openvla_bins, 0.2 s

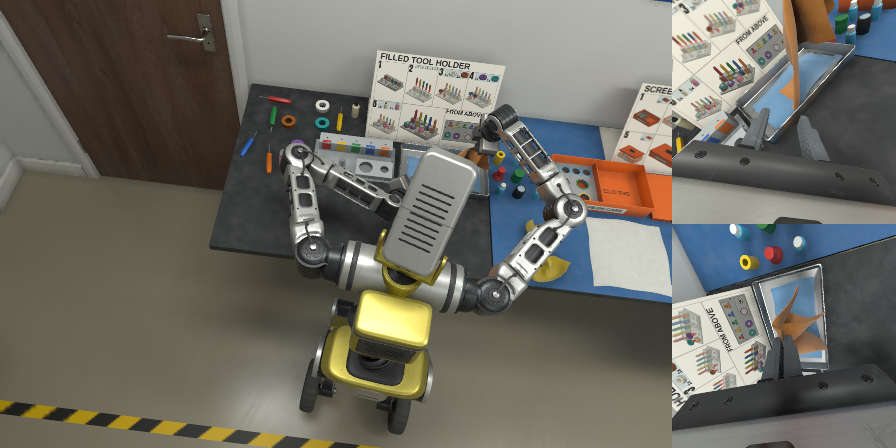R 433 -234 1515, -2 20 98, -12 97 -20, 3. L 252 -120 1562, 49 -36 79, 42 90 14, 40. Base. Camera 1387, 6 -49 -87

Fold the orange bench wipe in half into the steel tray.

128 126 127 128 128 128 0 127 129 128 130 130 126 93 128 128 128
